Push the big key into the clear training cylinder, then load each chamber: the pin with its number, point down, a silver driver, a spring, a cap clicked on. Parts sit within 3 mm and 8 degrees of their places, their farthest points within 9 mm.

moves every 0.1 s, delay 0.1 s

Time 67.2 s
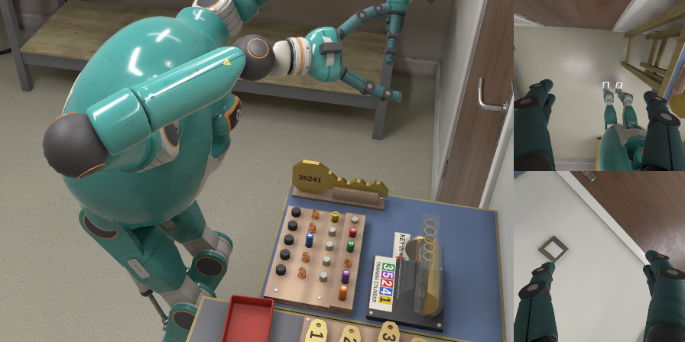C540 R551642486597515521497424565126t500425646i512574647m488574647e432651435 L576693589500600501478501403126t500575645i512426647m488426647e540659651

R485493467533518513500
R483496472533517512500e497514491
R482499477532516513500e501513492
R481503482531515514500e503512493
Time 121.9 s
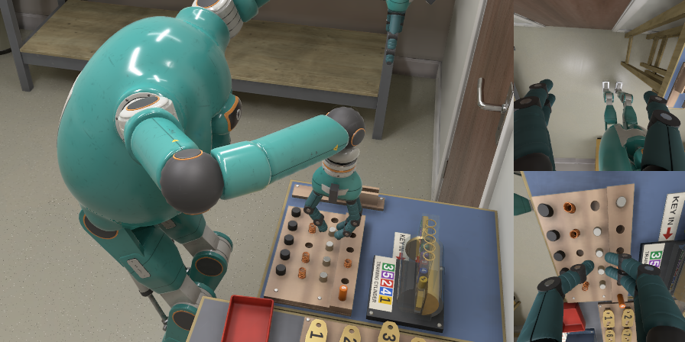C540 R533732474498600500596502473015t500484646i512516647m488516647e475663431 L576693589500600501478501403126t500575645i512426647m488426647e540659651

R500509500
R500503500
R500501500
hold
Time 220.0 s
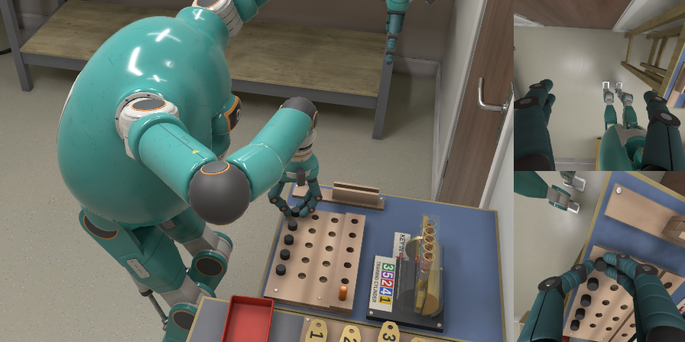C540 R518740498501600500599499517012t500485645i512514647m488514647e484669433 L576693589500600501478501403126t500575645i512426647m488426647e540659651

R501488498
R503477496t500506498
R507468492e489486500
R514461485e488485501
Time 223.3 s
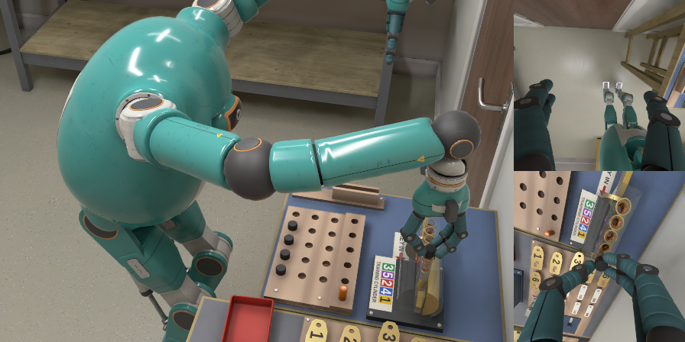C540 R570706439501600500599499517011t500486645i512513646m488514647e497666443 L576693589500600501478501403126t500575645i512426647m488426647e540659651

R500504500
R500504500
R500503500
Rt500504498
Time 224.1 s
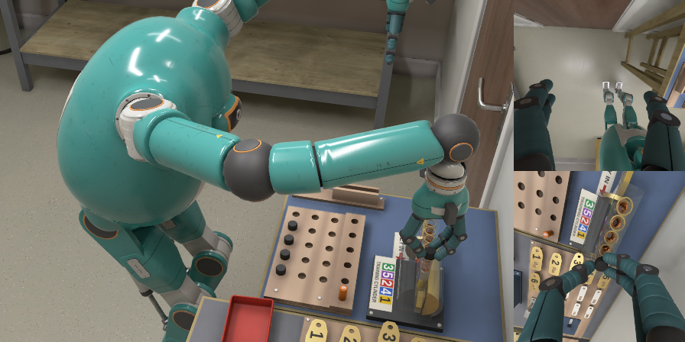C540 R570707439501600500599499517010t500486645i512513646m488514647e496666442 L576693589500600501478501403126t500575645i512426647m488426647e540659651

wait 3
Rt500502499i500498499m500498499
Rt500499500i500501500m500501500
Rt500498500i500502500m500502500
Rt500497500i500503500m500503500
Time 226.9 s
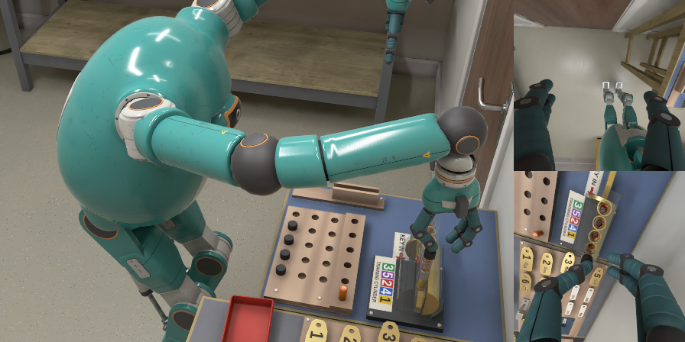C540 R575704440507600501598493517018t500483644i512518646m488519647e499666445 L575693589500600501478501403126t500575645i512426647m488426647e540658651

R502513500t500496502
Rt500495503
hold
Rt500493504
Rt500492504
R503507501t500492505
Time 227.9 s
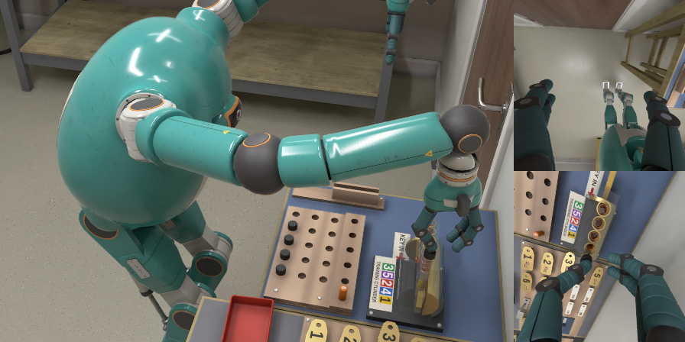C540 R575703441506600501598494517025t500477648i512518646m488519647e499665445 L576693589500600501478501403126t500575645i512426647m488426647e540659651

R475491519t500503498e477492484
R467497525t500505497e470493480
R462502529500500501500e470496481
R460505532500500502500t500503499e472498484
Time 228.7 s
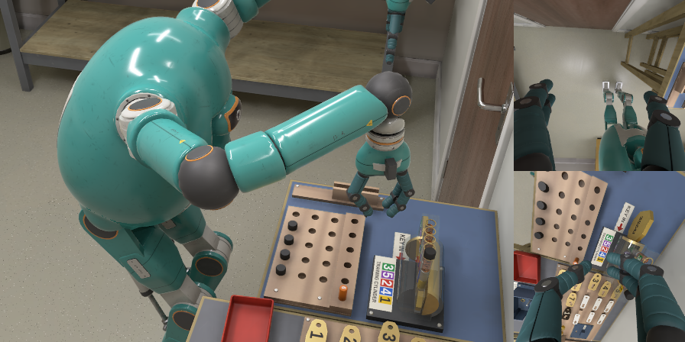C540 R547704463506600500598495517021t500481646i512518646m488519647e477663432 L576693589500600501478501403126t500575645i512426647m488426647e540659651

R462518530500500502500
R463520529500500502500e486499495
R464523529
R466527527501500502500
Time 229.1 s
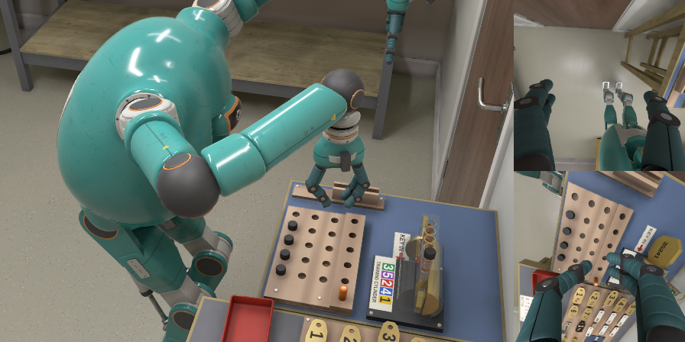C540 R531711476503600500599497517021t500481646i512518646m488519647e471663430 L576693589500600501478501403126t500575645i512426647m488426647e540658651

R469532525
R474535521
R480537516
R487533510501500501500
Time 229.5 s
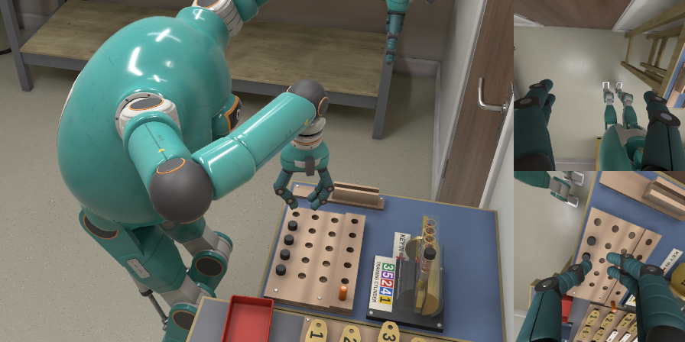C540 R518725486502600500599498517021t500481646i512518646m488519647e471666429 L576693589500600501478501403126t500575645i512426647m488426647e540658651

R493527505
R498518502
R500508501
R500502500
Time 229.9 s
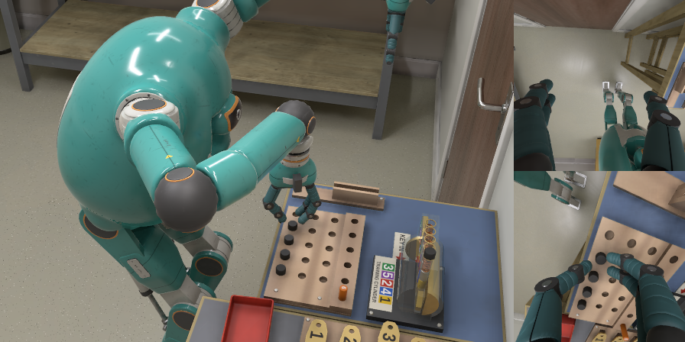C540 R516735489501600500599499516021t500481646i512518646m488519647e472668428 L576693589500600501478501403126t500575645i512426647m488426647e540658651

hold
hold
R500501500
R500505500
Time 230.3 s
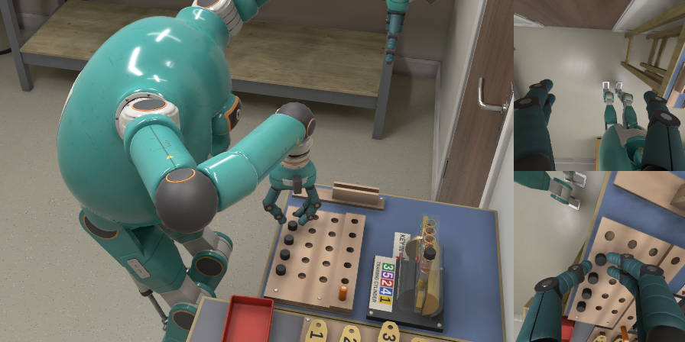C540 R516736489501600501599499516021t500481646i512518646m488519647e472669428 L576693589500600501478501403126t500575645i512426647m488426647e540658651

R500509500t500501500m500499500
R500510500t500504499i500498500m500497499
R500509499t500504500m500496500
R499506500t500505500i500496500m500495500e502500502
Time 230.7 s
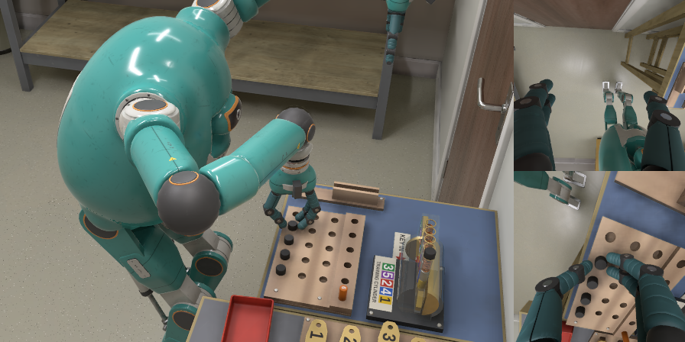C540 R516740488501600500599499516017t500483645i512517646m488517646e473670428 L576693589500600501478501403126t500575645i512426647m488426647e540658651

R500503500500499500500t500504500i500496500m500496500e501497502
R501503500t500504500i500496500m500495500
R501504500500500500500t500501500i500501500m500499500
R500503500t500504499i500498499m500497499
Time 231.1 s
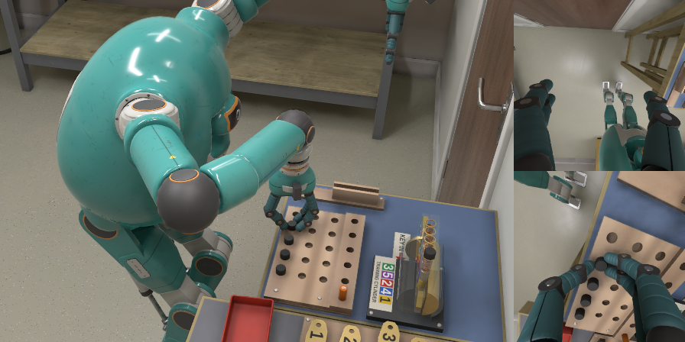C540 R516740488501600500599499517013t500485646i512515647m488514647e473669428 L576693589500600501478501403126t500575645i512426647m488426647e540659651

R500502500t500506498i500497499m500496498
R501497500
R501490499t500506498i500496499m500495498
R503479497t500504499
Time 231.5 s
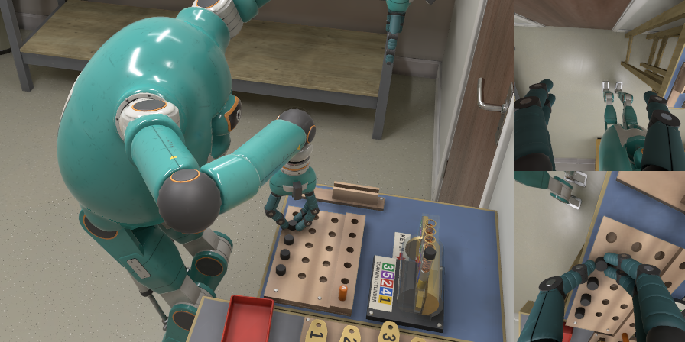C540 R516738488501600500599499517011t500486645i512515646m488514647e472669428 L576693589500600501478501403126t500575645i512426647m488426647e540659651

R507470495i500497499m500496499
R513463490
R520459485i500498499
R526460480
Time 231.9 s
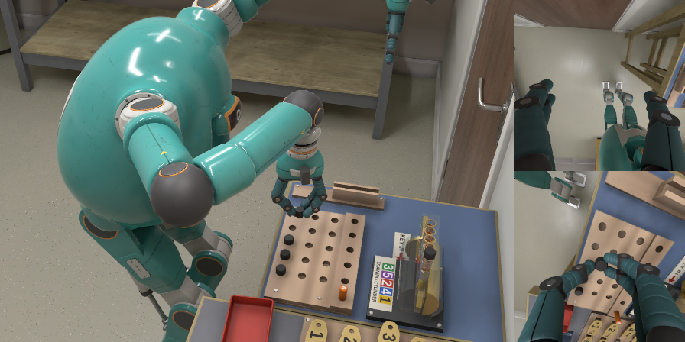C540 R521723484501600501599499517011t500486646i512514646m488514647e470665429 L576693589500600501478501403126t500575645i512426647m488426647e540659651

R530464477499500500500
R533469475
R535473474t500504498i500497499e512493507
R537476472t500505498
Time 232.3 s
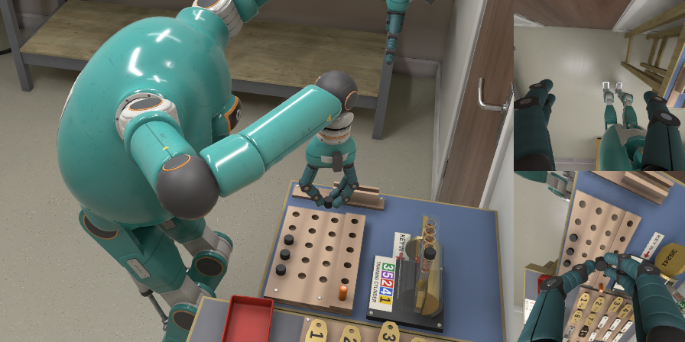C540 R535709473501600501599499517011t500486646i512515646m488514647e474663431 L576693589500600501478501403126t500575645i512426647m488426647e540659651

R538478470t500506498i500496499m500495499
R539482470t500506498m500494498
R540485469
R541489469
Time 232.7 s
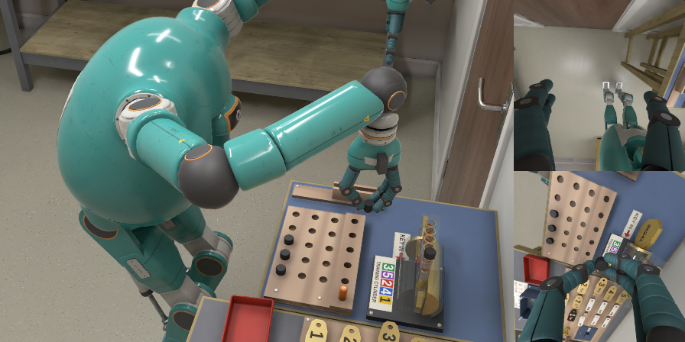C540 R551701460501600501598499517011t500487645i512514646m488514647e483662435 L576693589500600501478501403126t500575645i512426647m488426647e540659651

R541493469
R539499470e526500518
R535505473
R526511480
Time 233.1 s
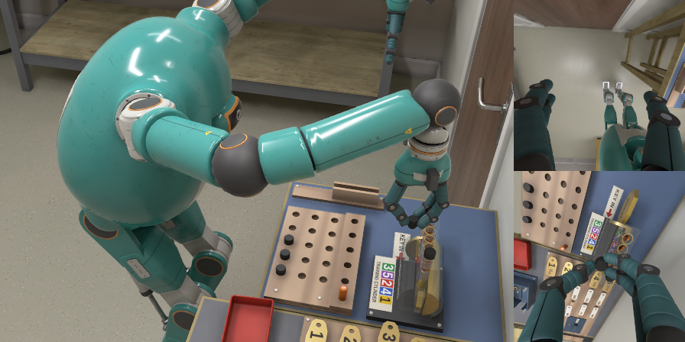C540 R567699448501600501598499517011t500487645i512514646m488514647e495662443 L576693589500600501478501403126t500575645i512426647m488426647e540658651

R515516488
R507511495t500505498m500495498
R502505498t500504498i500497499m500496498
R500502500
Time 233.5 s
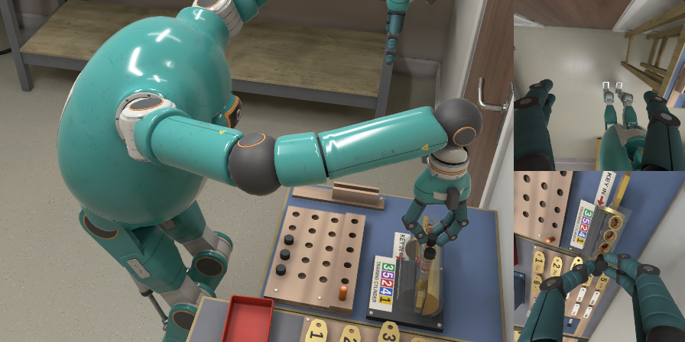C540 R571704444501600500598499517011t500486645i512514646m488514647e498665444 L576693589500600501478501403126t500575645i512426647m488426647e540659651

Rm500496499
hold
hold
R500501500
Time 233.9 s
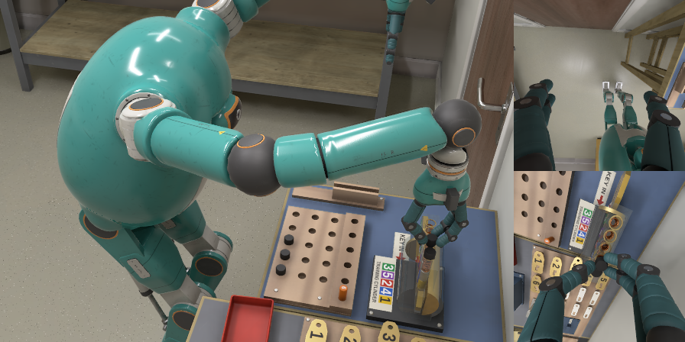C540 R571704444501600500599499517011t500486645i512514646m488514647e498665444 L576693589500600501478501403126t500575645i512426647m488426647e540659651

R500503500
R500505500
R500506500
R500506500
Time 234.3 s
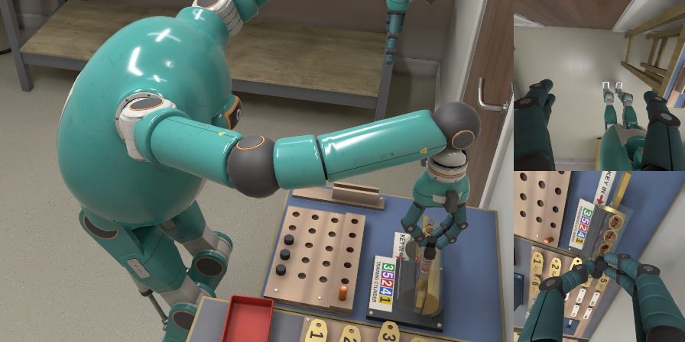C540 R571706444501600500599499517011t500486645i512514646m488514647e498666444 L576693589500600501478501403126t500575645i512426647m488426647e540659651

R500506500
R500504500
R500503500
R500500500t500505499i500496499m500495498
hold
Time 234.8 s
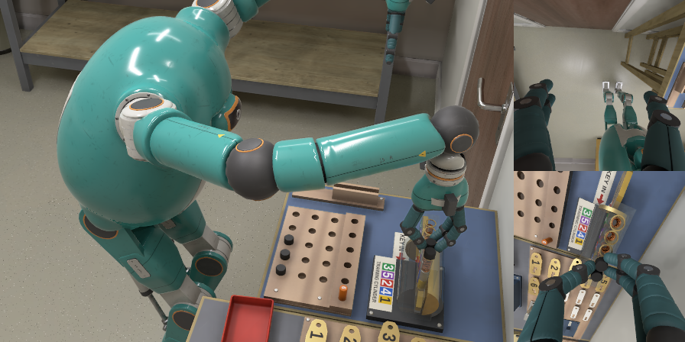C540 R571707444501600500599499517011t500486645i512514646m488514647e498666443 L576693589500600501478501403126t500575645i512426647m488426647e540659651

hold
Rt500505498
hold
hold
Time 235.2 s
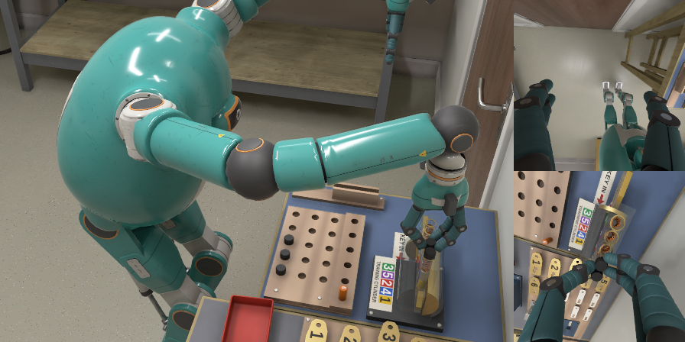C540 R571707444501600500599499517011t500486645i512514646m488514647e498666443 L576693589500600501478501403126t500575645i512426647m488426647e540659651

Rt500503499i500498499m500497499
Rt500501500i500499500m500499500
Rt500499500i500501500m500501500
Rt500497500i500503500m500503500
Rt500496500i500504500m500504500
Ri500504500
Rt500497500i500502500m500503500
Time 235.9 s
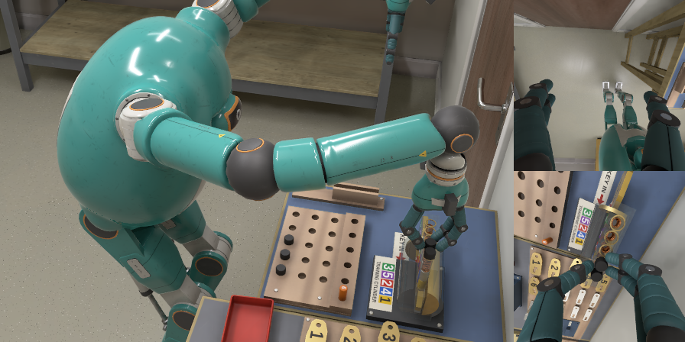C540 R571707444501600500599499517020t500482646i512519646m488518647e498666443 L576693589500600501478501403126t500575645i512426647m488426647e540659651

hold
R501498500500500499500m500501500
R502492500500500498500
R504487501501500498500
R509486502501500498500
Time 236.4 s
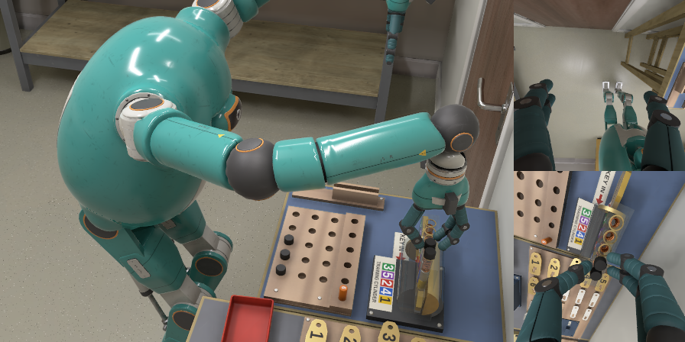C540 R571705444503600500598497517021t500481646i512519646m488519647e498665444 L576693589500600501478501403126t500575645i512426647m488426647e540658651

R512490503500500497500
R511497502500500497500
R507503501
R503504500
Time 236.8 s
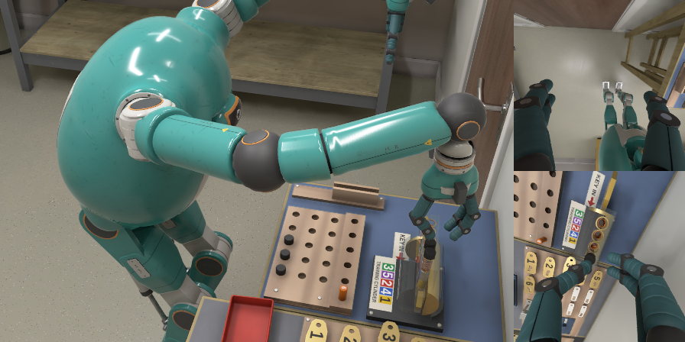C540 R576702445507600501598493517021t500481646i512519646m488519647e501665446 L576693589500600501478501403126t500575645i512426647m488426647e540659651

hold
hold
R500503500
R500506500
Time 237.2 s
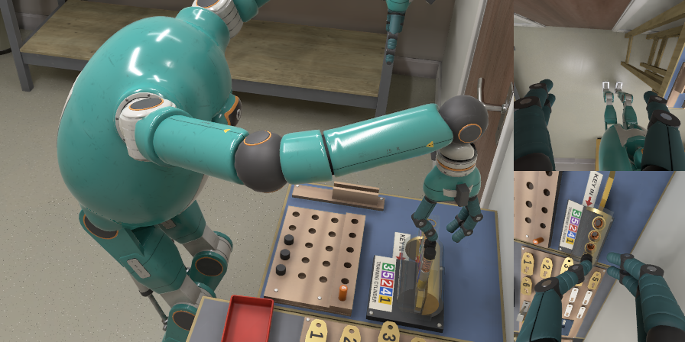C540 R576703445507600501598493517021t500481646i512519646m488519647e501665446 L576693589500600501478501403126t500575645i512426647m488426647e540658651

R500508500
R501510500
R501512500t500498501
R502513500
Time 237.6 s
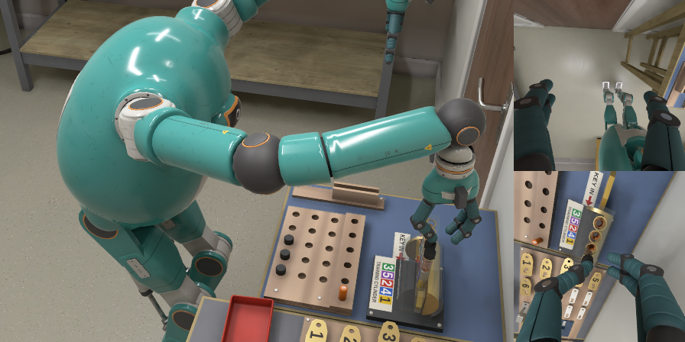C540 R576704445507600501598493517019t500483644i512519646m488519647e500666446 L575693589500600501478501403126t500575645i512426647m488426647e540658651

R502514500t500496502
hold
Rt500495503
Rt500494504
R503511501t500493504
R503504501t500492505
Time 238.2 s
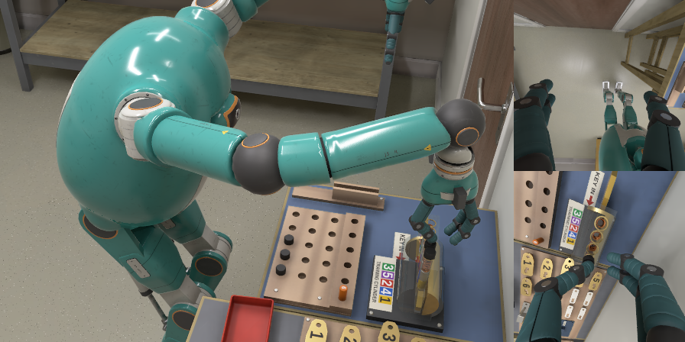C540 R576704445506600501598494517018t500484644i512519646m488519647e501666446 L575693589500600501478501403126t500575645i512426647m488426647e540659651

R503497501
R498493503t500492504
R490490505
R477490511t500500499
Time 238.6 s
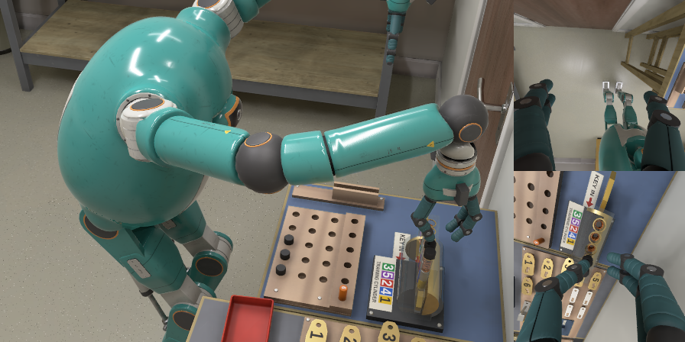C540 R575702446506600501598494517026t500476648i512519646m488519647e499665445 L576693589500600501478501403126t500575645i512426647m488426647e540659651

R465494517t500504498e469493478
R456500522500500501500e465493477
R452504524t500503498
R452509525501500502500t500502499
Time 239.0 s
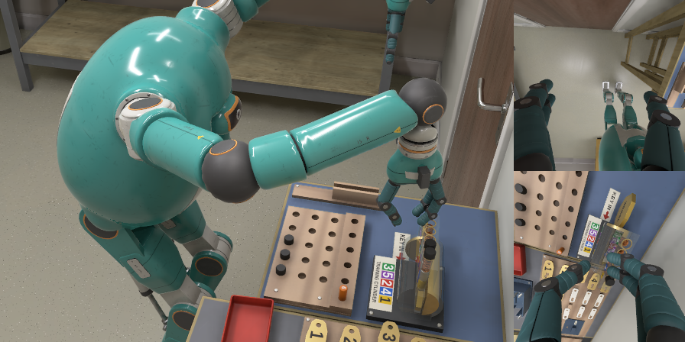C540 R555701457506600500598494517022t500480646i512519646m488519647e485663436 L576693589500600501478501403126t500575645i512426647m488426647e540658651

R452513524
R453516524500500502500
R453519524500500502500
R455522523501500503500
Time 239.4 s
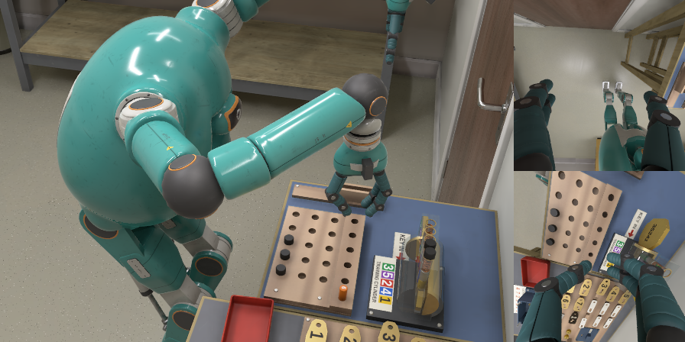C540 R537707466505600500598496517021t500480646i512519646m488519647e472664430 L576693589500600501478501403126t500575645i512426647m488426647e540658651

R457525522
R459530521500500502500e477502493
R463535519500500502500
R470538515
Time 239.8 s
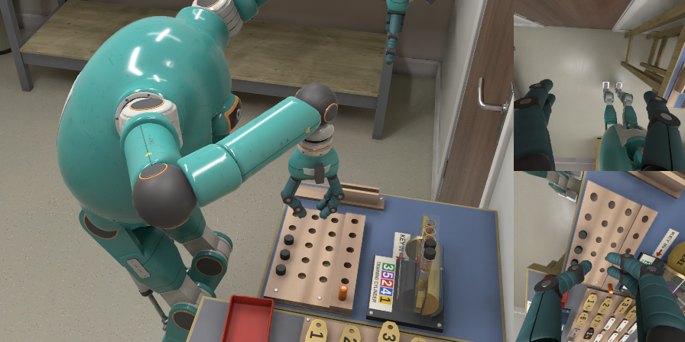C540 R520720475502600499598498517021t500480646i512519646m488519647e463666427 L576693589500600501478501403126t500575645i512426647m488426647e540658651

R478539511
R487534507501500501500
R494526504
R498516501
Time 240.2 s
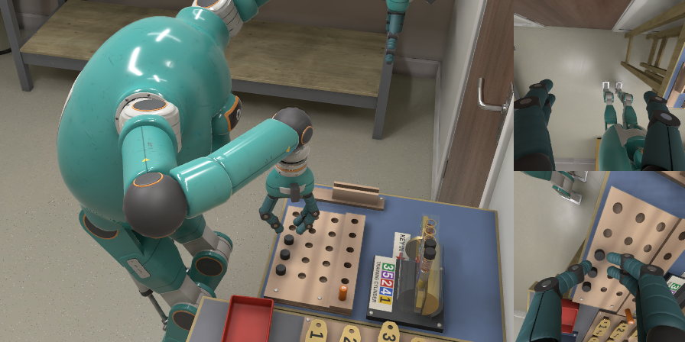C540 R513734479501600500599499517021t500480646i512519646m488519647e461669425 L576693589500600501478501403126t500575645i512426647m488426647e540658651

R500507500
hold
hold
R500500500
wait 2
R500505500
